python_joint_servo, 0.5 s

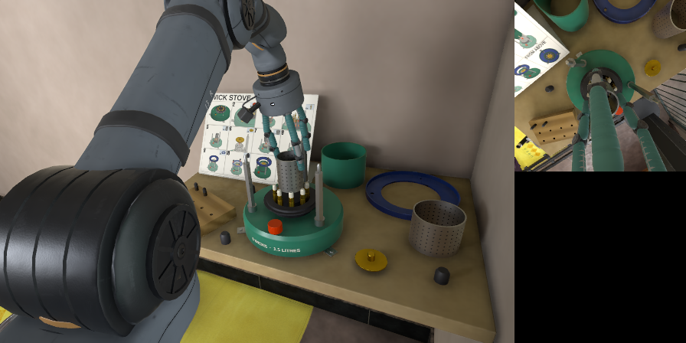R joints -14 2 55 54 -28 71 -11, 754 115 198, 22 -9 -97, 12 -99 12, 72. Torso joints 812. Base. Camera 117 -145 523, 77 45 -46, 45 -89 -11
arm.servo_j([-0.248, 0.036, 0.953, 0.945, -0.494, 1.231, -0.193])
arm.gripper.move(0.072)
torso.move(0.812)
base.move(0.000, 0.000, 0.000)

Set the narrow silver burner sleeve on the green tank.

arm.servo_j([-0.253, 0.042, 0.981, 0.995, -0.471, 1.137, -0.150])
arm.gripper.move(0.065)
